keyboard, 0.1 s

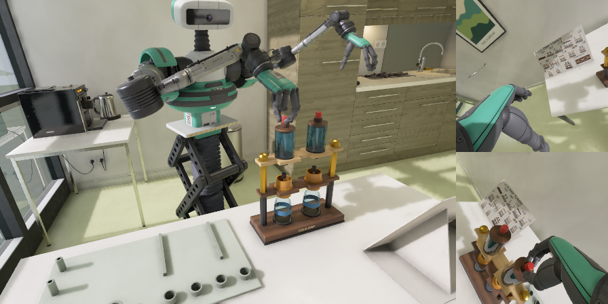R 150 193 699, 4 100 -4, 68 -5 -73, 15, tips 15 30 125, 24 61 125, 6 58 124, -10 43 56, -22 41 51. L 520 104 1096, 0 100 0, -61 0 79, 96, tips 15 12 123, 21 -106 124, 4 -106 125, -13 -107 122, -28 -104 102. Base. Camera 1309, -2 38 92, 100 5 0

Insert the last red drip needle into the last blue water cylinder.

R> z23 thumb 0 -5 0 index 0 5 0 middle 0 8 -1 ring 0 -1 2 little 0 -1 1
